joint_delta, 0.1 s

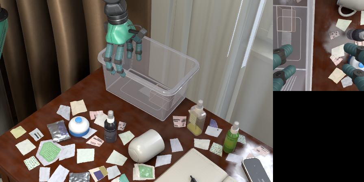R joints -78 41 82 -7 46 119, 207 587 213, 13 17 -98, 80 -60 0, 75, tips 18 -45 147, 18 46 147, -18 46 147, -18 -46 147. Torso joints 782. Camera 1154 497 1014, -71 10 -69, 9 99 5

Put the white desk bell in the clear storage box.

R545475594526460432501t500500500i500501500m500500500r500500500
